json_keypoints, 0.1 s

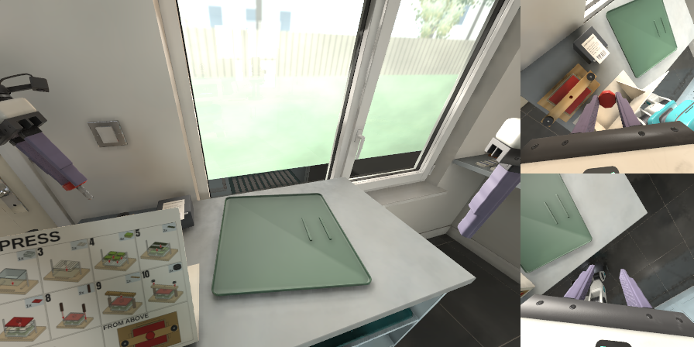R 361 -354 305, 0 1 -100, -48 -88 -1, 60. L 497 444 302, 0 -37 -93, -27 -89 36, 41. Base. Camera 160 3 527, 86 3 -51, 3 -100 0
{"right": {"points": [360.5, -355.2, 425.1, 379.9, -318.9, 305.4, 341.6, -389.7, 304.8]}, "left": {"points": [496.9, 489.2, 413.8, 488.6, 417.4, 313.4, 505.1, 471.4, 291.6]}, "base": [0.0, 0.0, 0.000]}

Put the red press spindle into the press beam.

{"right": {"points": [360.4, -355.3, 425.2, 379.8, -318.9, 305.5, 341.4, -389.7, 304.9]}, "left": {"points": [504.1, 506.6, 400.9, 500.5, 448.9, 292.9, 507.3, 496.2, 278.9]}}
